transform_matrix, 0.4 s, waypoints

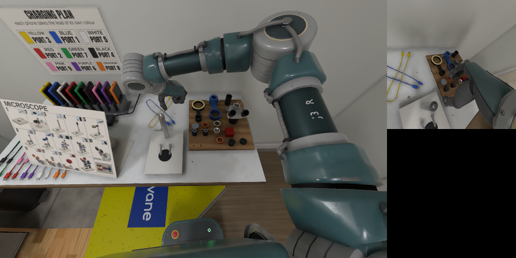R 544 29 227, 5 5 -100, 56 -83 -1, 52, tips 14 13 124, 25 80 125, 7 80 125, -10 40 65, -21 38 58. Base. Head -6 55. Camera 119 -13 639, 58 -6 -81, -10 -99 0
matrix: 0.824 0.565 0.052 0.544 0.563 -0.825 0.046 0.029 0.069 -0.008 -0.998 0.227; gripper: 0.052; thumb: 0.014 0.013 0.124; index: 0.025 0.080 0.125; middle: 0.007 0.080 0.125; ring: -0.010 0.040 0.065; little: -0.021 0.038 0.058
base: 0.000 0.000 0.000
head: -0.103 0.953

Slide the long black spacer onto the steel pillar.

matrix: 0.762 0.621 0.184 0.603 0.597 -0.783 0.174 -0.103 0.253 -0.023 -0.967 0.201; index: 0.024 0.080 0.125; ring: -0.010 0.040 0.066; little: -0.021 0.039 0.060
